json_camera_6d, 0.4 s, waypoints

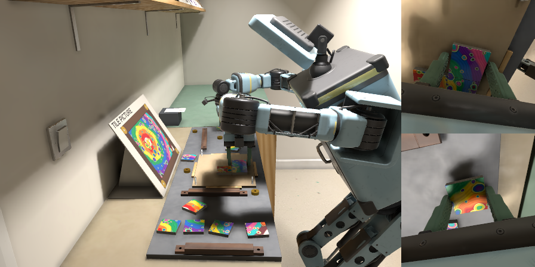R 110 -33 1686, 5 94 33, -3 -33 94, 55. L 147 108 1249, 5 94 34, 100 -2 -10, 62. Base. Camera 558, -5 -94 -33
{"right": {"position": [0.110, -0.033, 1.686], "rotation": [-0.998, 0.056, -0.012, -0.030, -0.331, 0.943], "gripper": 0.055}, "left": {"position": [0.147, 0.108, 1.249], "rotation": [0.085, -0.340, 0.937, 0.995, -0.017, -0.097], "gripper": 0.062}, "base": [0.000, 0.000, 0.000]}

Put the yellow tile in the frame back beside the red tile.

{"right": {"position": [0.110, -0.038, 1.684], "rotation": [-0.998, 0.056, -0.013, -0.030, -0.330, 0.944], "gripper": 0.044}, "left": {"position": [0.146, 0.103, 1.247], "rotation": [0.085, -0.341, 0.936, 0.995, -0.016, -0.097], "gripper": 0.069}, "base": [0.000, 0.000, 0.000]}
